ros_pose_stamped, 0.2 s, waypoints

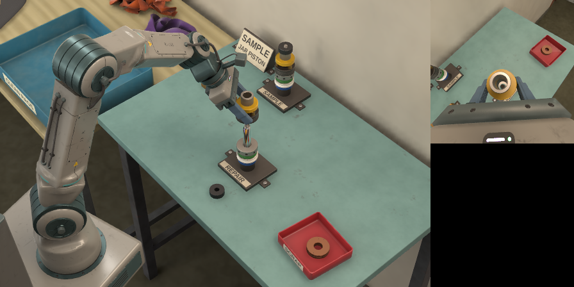R 536 -197 223, 27 -51 -81, -89 -46 0, 57. Camera -536 -871 1455, 55 40 -73, 55 -83 -4
pose: {position: {x: 0.5358, y: -0.1969, z: 0.2229}, orientation: {x: 0.814, y: -0.494, z: 0.262, w: 0.156}}
gripper: {position: 0.0572}

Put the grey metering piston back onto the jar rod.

pose: {position: {x: 0.5359, y: -0.1959, z: 0.2168}, orientation: {x: 0.814, y: -0.493, z: 0.264, w: 0.156}}
gripper: {position: 0.0471}
